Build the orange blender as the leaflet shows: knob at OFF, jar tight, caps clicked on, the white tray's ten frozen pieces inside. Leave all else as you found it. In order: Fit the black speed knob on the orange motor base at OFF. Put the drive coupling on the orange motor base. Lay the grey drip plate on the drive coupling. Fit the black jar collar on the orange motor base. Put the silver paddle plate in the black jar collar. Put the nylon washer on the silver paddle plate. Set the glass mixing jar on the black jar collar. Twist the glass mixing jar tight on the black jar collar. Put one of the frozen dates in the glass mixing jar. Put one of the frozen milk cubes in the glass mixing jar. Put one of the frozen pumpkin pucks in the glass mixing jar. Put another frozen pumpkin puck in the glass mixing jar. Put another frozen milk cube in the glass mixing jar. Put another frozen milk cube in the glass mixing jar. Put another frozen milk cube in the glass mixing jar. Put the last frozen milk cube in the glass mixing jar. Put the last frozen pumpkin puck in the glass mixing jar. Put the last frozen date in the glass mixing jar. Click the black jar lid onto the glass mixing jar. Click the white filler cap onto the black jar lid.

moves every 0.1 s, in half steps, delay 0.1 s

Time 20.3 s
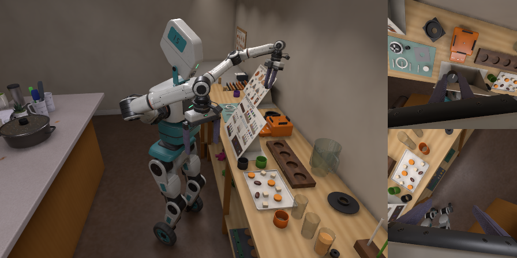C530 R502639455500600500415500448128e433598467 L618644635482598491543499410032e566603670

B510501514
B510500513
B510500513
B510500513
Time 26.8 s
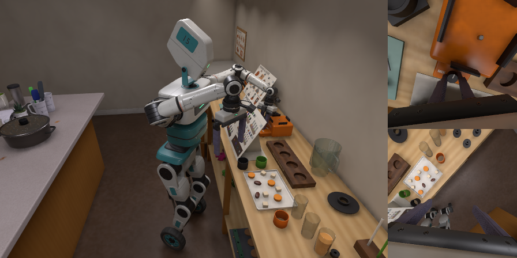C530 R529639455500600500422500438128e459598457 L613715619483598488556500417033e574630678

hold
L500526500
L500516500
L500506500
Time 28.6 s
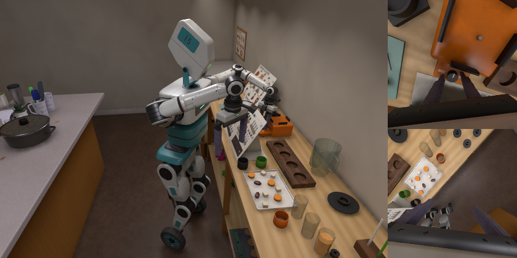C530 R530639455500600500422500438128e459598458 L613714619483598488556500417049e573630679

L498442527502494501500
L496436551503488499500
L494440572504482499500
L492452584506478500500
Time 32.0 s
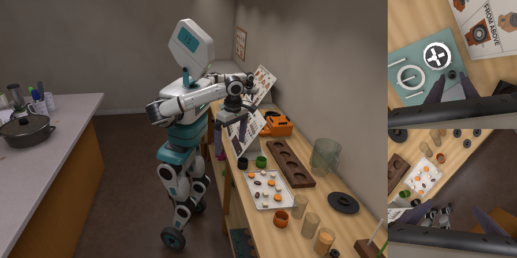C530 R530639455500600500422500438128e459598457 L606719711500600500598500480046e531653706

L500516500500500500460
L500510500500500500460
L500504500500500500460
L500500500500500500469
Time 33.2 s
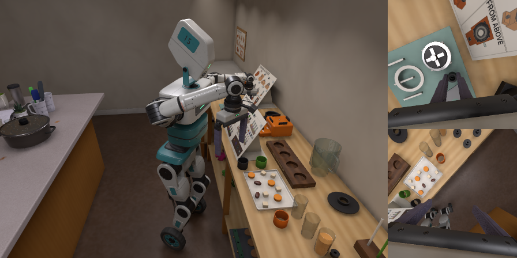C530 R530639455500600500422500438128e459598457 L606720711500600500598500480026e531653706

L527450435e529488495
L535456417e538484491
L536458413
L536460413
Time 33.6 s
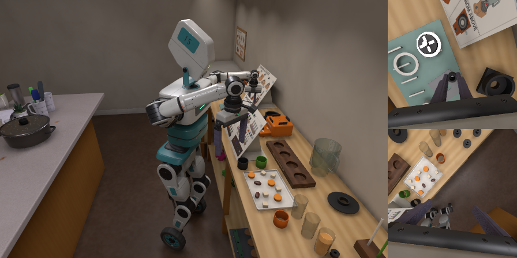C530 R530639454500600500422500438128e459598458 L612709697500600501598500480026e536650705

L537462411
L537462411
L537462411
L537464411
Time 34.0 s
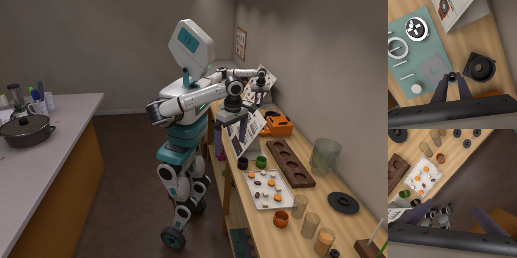C530 R530639455500600500422500438128e459598458 L620701677500600501598500480026e547641701

L537466411
L538468409e556454457
L538468409e553448452
L538468409e553454446
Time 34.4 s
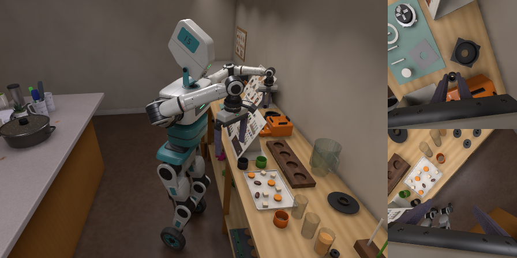C530 R530639455500600500422500438128e459598458 L628693657500600501598500480026e560632693

L538472409e551460441
L538476407e551466434
L538480407
L538488407
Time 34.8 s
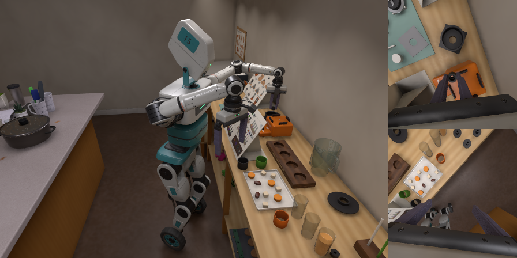C530 R530639455500600500422500438128e459598458 L637687637500600500598500480026e572622679

L537498411
L525518441
L512532475
L504524495
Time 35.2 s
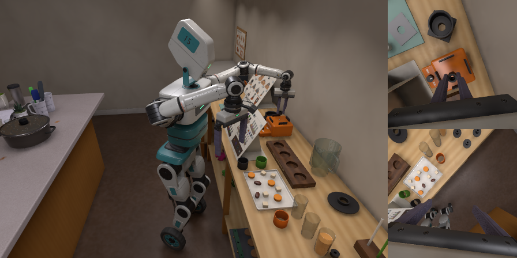C530 R530639454500600500422500438128e459598458 L643689621500600501598501480026e581620664

hold
L500500500
hold
hold
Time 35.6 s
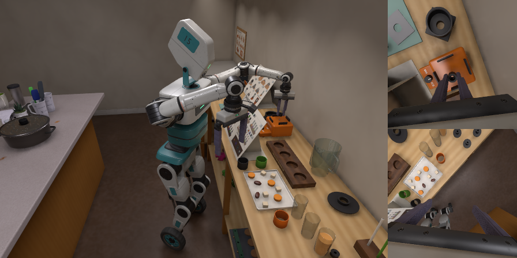C530 R530639454500600500422500438128e459598458 L643691621500600500598500480026e581621664

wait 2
L499516502
L499532502
L499536502
L500532500
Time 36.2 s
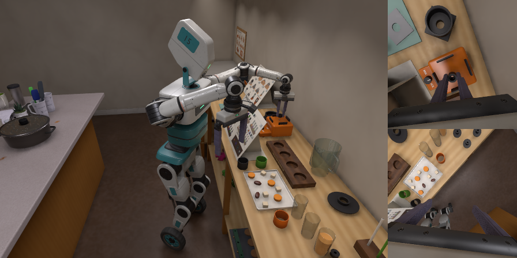C530 R529639454500600500422500438128e459598457 L643694621500600500598500480026e581622664

L500530500
L500530500
L500540500
L499548502
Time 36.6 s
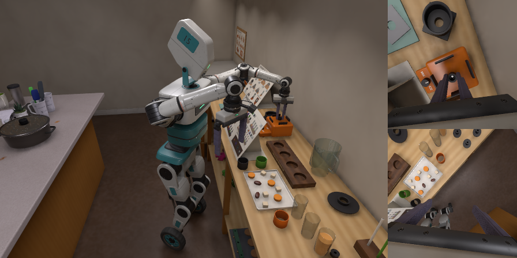C530 R529639454500600500422500438128e459598457 L643699622501600500598499481026e582624664

L499548502
hold
hold
L499528502
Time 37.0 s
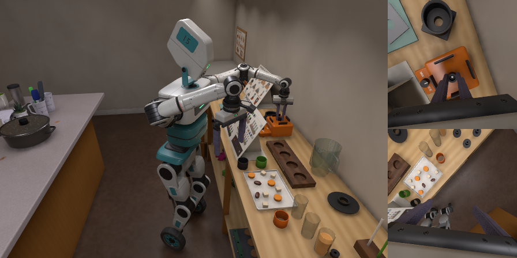C530 R529639454500600500422500438128e459598457 L643701621501600500598499481025e582625664

L499516502
L499506502e498492499
L499496502
L499494502
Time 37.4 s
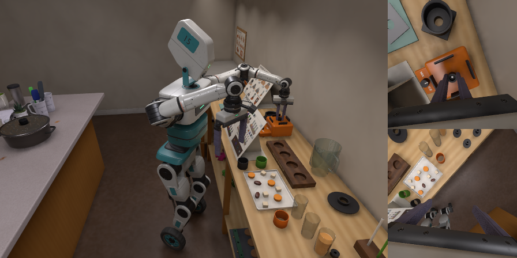C530 R529639454500600500422500438128e459598458 L643701621500600500598500481025e582624664

hold
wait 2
L499494502500500500517
hold
hold
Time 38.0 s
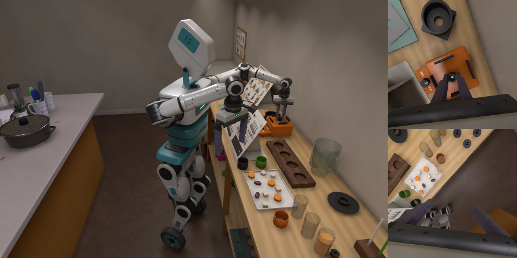C530 R530639454500600500422500438128e459598458 L643701621500600500598500480025e582624664

hold
hold
L501500498
L501496498
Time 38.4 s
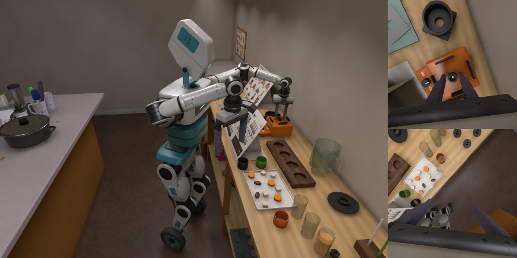C530 R530639455500600500422500438128e459598458 L643700622500600500598500480042e582623664

L498478499
L494458504500504500514
L476450528500514500500
L456454553500524500530
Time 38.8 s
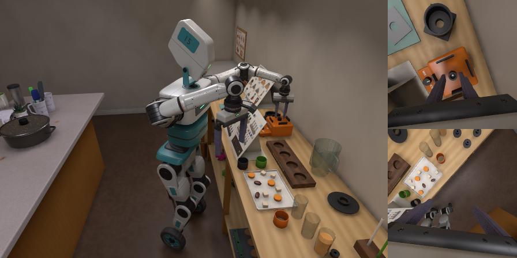C530 R530639454500600500422500438128e459598458 L643695622500600500598500479042e581622665

L443460568500532500500
L438464570502534501540
L435470572501536503527
L434474573501536503523
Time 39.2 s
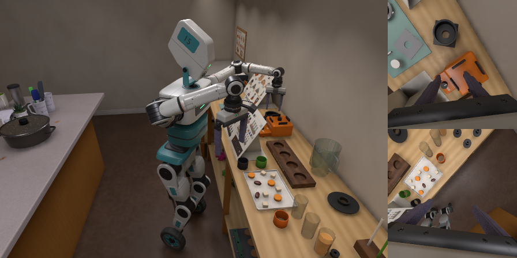C530 R530639455500600500422500438128e459598458 L633687633501600500592499462072e571623680

L434486575501536503500
L434498575501538503506
L434512575499538502500
L434524575501538503506
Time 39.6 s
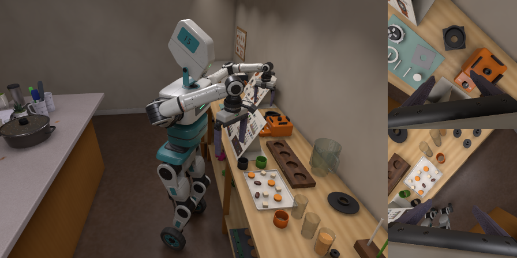C530 R530639455500600500422500438128e459598458 L619682649501600500578499438111e558632694

L437536572501538503500
L440544569501536503505
L441550567502534501500
L441552565500534500506e417536522
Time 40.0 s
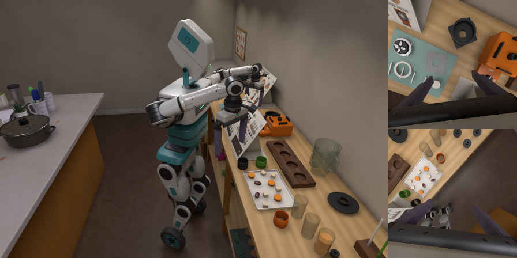C530 R530639454500600500422500438128e459598458 L603689667500600499555499416122e542646703

L444554564499534502500e416512519
L448552559501532503500e419496516
L467548538502520501500e444492509
L486542517502508501500e469498505
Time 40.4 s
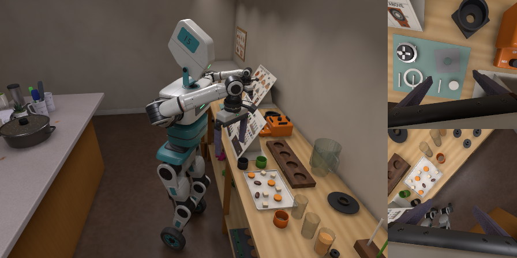C530 R530639455500600500422500438128e459598458 L591701680500600499532499405128e523650707

L497526503
L500508500500500500500
hold
L500500500
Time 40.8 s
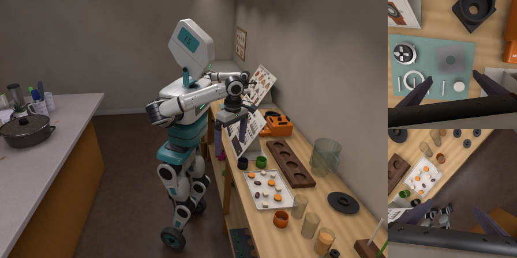C530 R530639454500600500422500438128e459598458 L589707683500600500528500404128e519650708

hold
hold
hold
L501514498
L503534499
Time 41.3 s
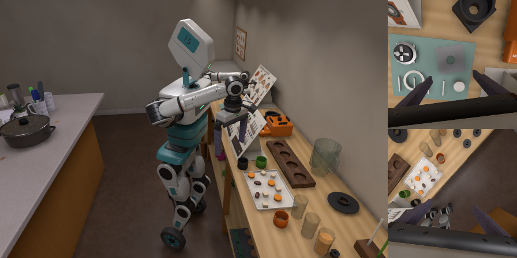C530 R530639454500600500422500438128e459598457 L589707683500600500528500404128e519650708

L502552501499500502500
L500562500e500502500
L500554500e498506499
L500538500
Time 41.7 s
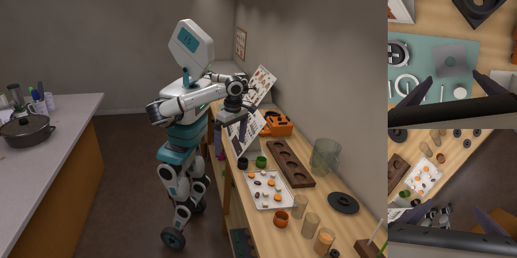C530 R530639454500600500422500438128e459598458 L589717682499600499528500404128e519650708

L500524500
L500516500
L500510500
hold
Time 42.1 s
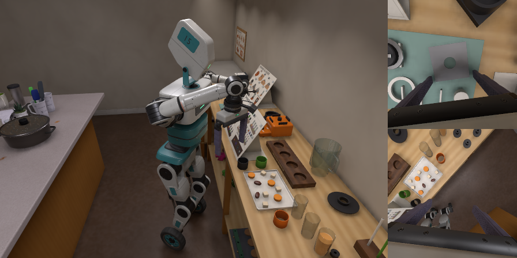C530 R530639454500600500422500438128e459598457 L589724682499600499528500404128e519650708

L500502500
L500502500500500500460
L500500500500500500460
L500500500500500500460
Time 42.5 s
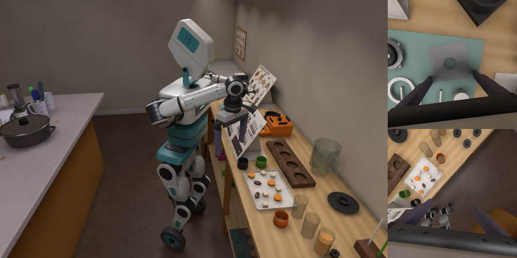C530 R530639454500600500422500438128e459598457 L589724682499600499528500404128e520650708

L500500500500500500460
L500500500500500500490
L500500500500500500490
L500500500500500500490
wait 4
L500478500
L507454498
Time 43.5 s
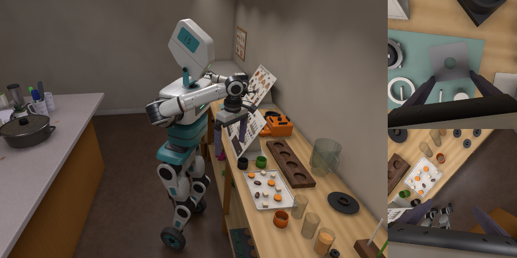C530 R530639454500600500422500438128e459598457 L589724682499600499528500404109e520650708

L529438488500502500500e530498497
L554432475500506500500
L571434470502508501500
L576438468502506501500
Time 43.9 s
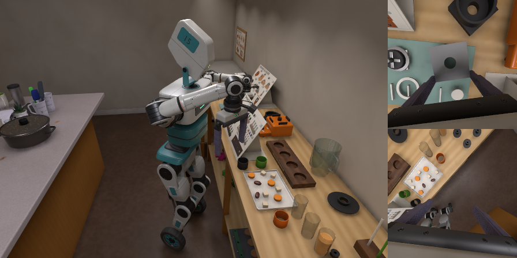C530 R529639455500600500422500438128e459598458 L595712680499600499526499404109e526648707

L576442459501506498500
L572446452499508497500
L567450442501508498500
L563456434501506498500
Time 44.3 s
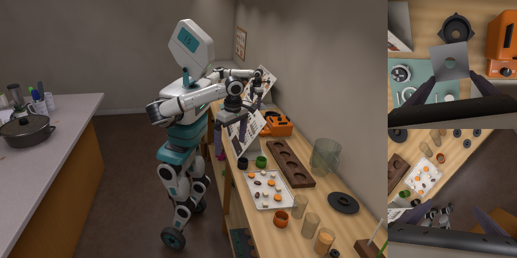C530 R530639455500600500422500438128e459598458 L610700673499600500522500402109e545641702

L559462427501506498500
L555466421501508498500
L548470415501508498500e561462446
L541474412499508497500
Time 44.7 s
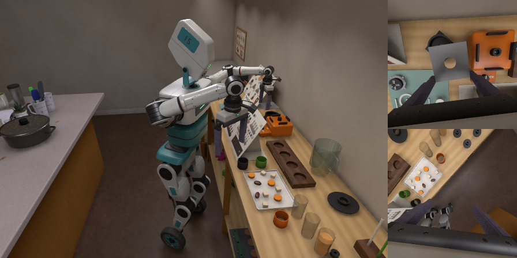C530 R530639455500600500422500438128e459598458 L624691658499600500517500401109e561634692

L532478407499506497500
L519488401500506500500
L509496400500508500500
L503502406498508499500
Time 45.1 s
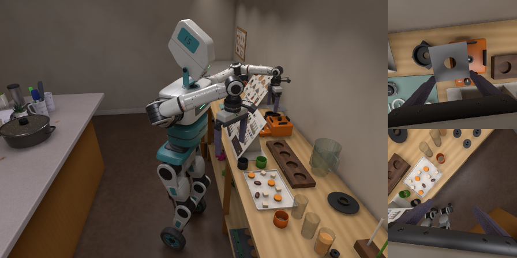C530 R530639455500600500422500438128e459598458 L632686638500600501512501401109e573627679

L499518437
L498532472
L500526494
hold
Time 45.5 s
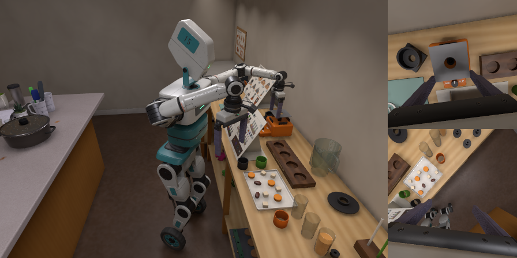C530 R530639454500600500422500438128e459598458 L632689621500600500507500400109e578626672

hold
L500500500
hold
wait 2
L500514500
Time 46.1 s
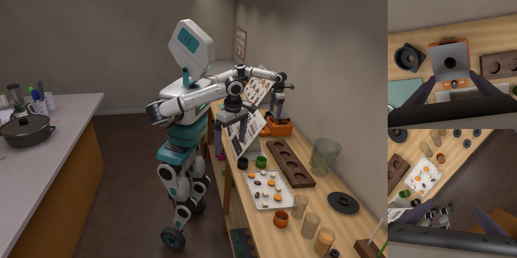C530 R530639455500600500422500438128e459598458 L632691621500600500507500400109e578627672

L500528500499502502500
L501534503
L502534501
L500530500
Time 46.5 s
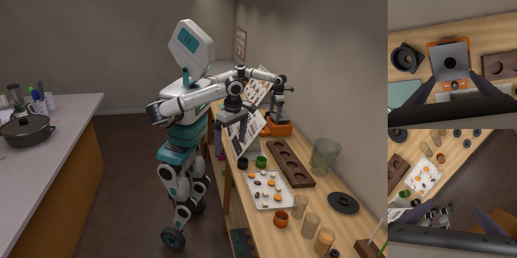C530 R530639455500600500422500438128e459598458 L632696621499600500506500400109e578629672

L498524499
L500514500
L500504500
hold
